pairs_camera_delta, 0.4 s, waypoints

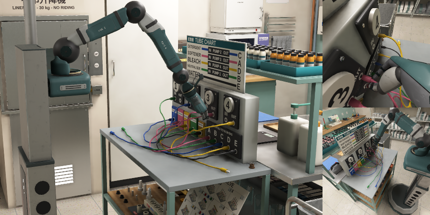R 211 36 2228, 33 51 79, 34 72 -60, 4, tips 15 33 124, 15 61 125, 7 43 74. Camera 707, 0 -98 -22

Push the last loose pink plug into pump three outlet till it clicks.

position x=+1 y=+0 z=+1 grip=-4 thumb thumb_x=+0 thumb_y=+8 thumb_z=+0 index index_x=+0 index_y=-6 index_z=+0 middle middle_x=+0 middle_y=+0 middle_z=+0
